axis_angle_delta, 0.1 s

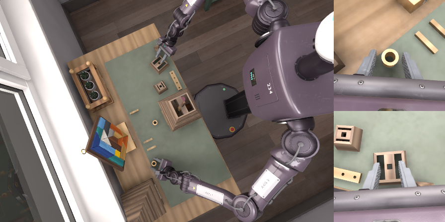R 476 -324 105, 47 32 -82, 56 -83 0, 34. L 610 295 40, 59 -32 -74, -47 -88 0, 48. Base. Camera 503 125 1191, -2 -11 -99, -99 16 0

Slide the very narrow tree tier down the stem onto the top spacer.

right position: 0.0 0.0 0.0
left position: 0.0 0.0 0.0; rotation: 0.03 0.12 0.99 0.5; gripper: 0.8
base: 0.0 0.0 0.0
